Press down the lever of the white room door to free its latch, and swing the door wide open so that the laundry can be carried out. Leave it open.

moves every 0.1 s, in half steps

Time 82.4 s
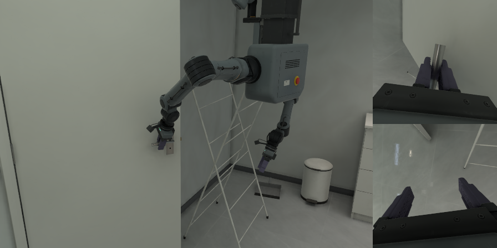C517 R610701677460591485516523596094e670603750 L467642615473589537467456583020e511537536

L529494400499514502500
L525494399499514502500e575460470
L520494397499514504500
L516492396499516504500
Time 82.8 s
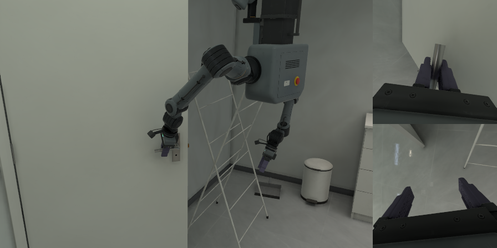C517 R610701677461591485516523596094e670603750 L473642593477589540480455587020e527528529

L513492392499516504500
L508492393499516504500e542470495
L504492394497516501500e533478496
L501492395497516501500
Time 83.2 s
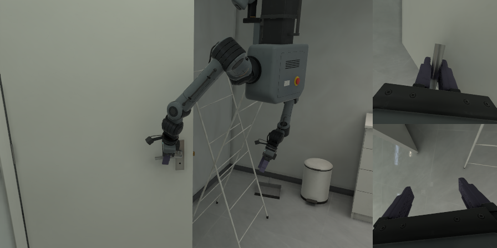C517 R610701677461591485516523596094e670603750 L476642570482589543492455589020e536522528

L498492400499516502500
L494492410500514500500
L491492425498512499500
L491492440497508501500
